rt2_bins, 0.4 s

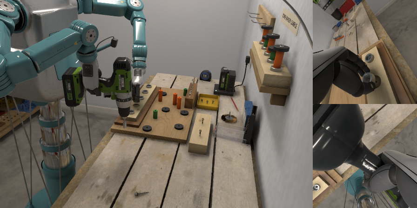R 346 -182 257, -8 73 -68, 7 -67 -74, 0, tips 15 58 109, 21 44 88, 5 37 78. L 391 107 95, 1 0 -100, -27 96 0, 25, tips 15 -27 124, 21 -66 125, 4 -68 125. Base. Camera 748 -1034 648, -20 88 -44, 97 24 3

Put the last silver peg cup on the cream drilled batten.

0 128 128 128 128 128 128 255 128 128 128 128 128 128 128 128 128 127 129 128 128 128 128 228 128 128 128 128 128 128 128 128 128 128 128 128
